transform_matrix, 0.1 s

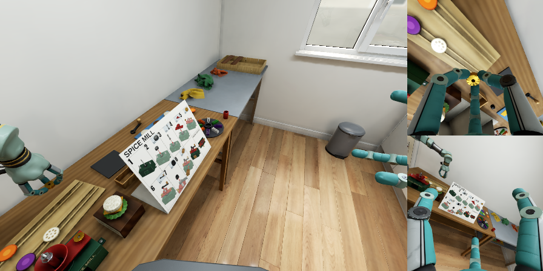R 361 -289 463, 44 90 -7, 90 -43 10, 142, tips 0 -82 147, 71 41 147, -71 41 147. L 420 558 170, 15 14 -98, 48 85 20, 20, tips 0 14 146, 17 -10 146, -18 -11 147. Base. Camera 109 7 668, 77 6 -63, 7 -100 0
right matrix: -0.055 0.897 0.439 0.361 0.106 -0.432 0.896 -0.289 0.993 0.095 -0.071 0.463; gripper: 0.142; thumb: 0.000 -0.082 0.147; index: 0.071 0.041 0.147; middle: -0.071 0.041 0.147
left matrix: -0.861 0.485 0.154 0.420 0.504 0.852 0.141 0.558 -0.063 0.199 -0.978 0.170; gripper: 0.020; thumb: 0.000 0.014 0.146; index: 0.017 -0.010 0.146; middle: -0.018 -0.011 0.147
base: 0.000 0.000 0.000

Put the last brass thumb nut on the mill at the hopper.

right matrix: -0.055 0.897 0.439 0.361 0.104 -0.432 0.896 -0.289 0.993 0.095 -0.070 0.463
left matrix: -0.686 0.707 0.170 0.452 0.726 0.678 0.114 0.499 -0.034 0.202 -0.979 0.200; gripper: 0.006; thumb: 0.000 0.006 0.143; index: 0.007 -0.005 0.142; middle: -0.006 -0.002 0.141
